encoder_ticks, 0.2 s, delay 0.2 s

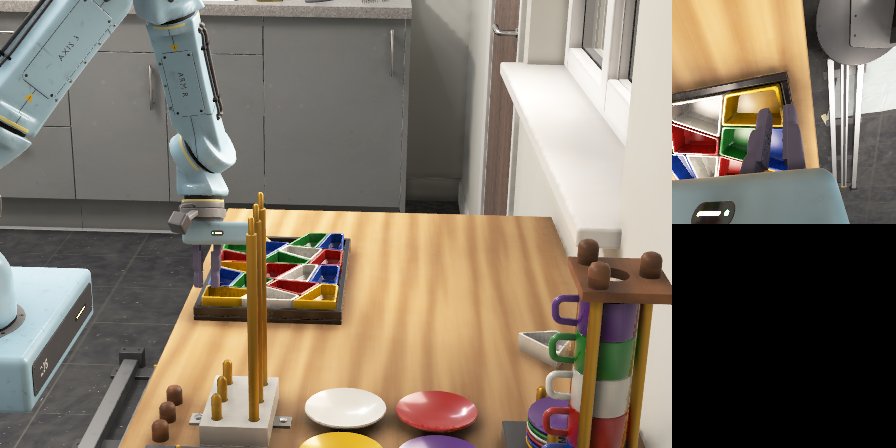R joints -32 35 9 130 -50 39 -22, 359 182 50, 2 -33 -94, -100 -2 -2, 13. Torso joints 514. Base. Camera 632 -1364 678, -5 94 -33, 100 5 1
1679,2451,2154,3531,1475,2487,1792,13,514,0,0,2048

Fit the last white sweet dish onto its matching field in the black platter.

1767,2450,2181,3464,1556,2553,1718,18,513,0,0,2048
